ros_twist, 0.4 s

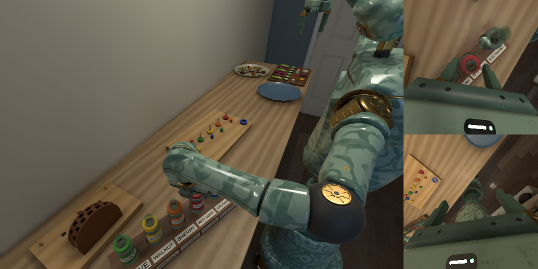R 310 -302 461, 0 0 -100, -56 -83 0, 110. L 379 516 129, 10 -31 -95, -96 -28 -1, 56. Base. Camera 131 814 653, 47 -64 -61, -82 -58 -2

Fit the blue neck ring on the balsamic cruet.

right_twist: {linear: {x: 0.000, y: 0.000, z: 0.000}, angular: {x: 0.00, y: 0.00, z: 0.00}}
right_gripper: {position: 0.110}
left_twist: {linear: {x: 0.006, y: -0.027, z: 0.098}, angular: {x: 0.02, y: 0.01, z: 0.06}}
left_gripper: {position: 0.056}
cmd_vel: {linear: {x: 0.000, y: 0.000}, angular: {z: 0.000}}
